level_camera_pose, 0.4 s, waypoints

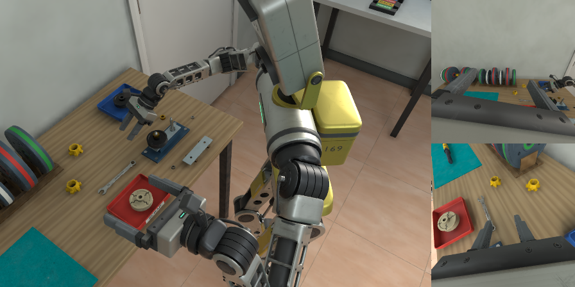R -318 956 834, -59 68 -45, -60 0 80, 47. L -150 569 333, -87 7 50, 50 24 83, 110. Base. Camera 1069, 0 77 63, 100 0 0
R421739458441568455440500580047 L462642333413507550550524583110 B500500500

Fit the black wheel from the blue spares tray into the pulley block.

R410740494433567469459500591047
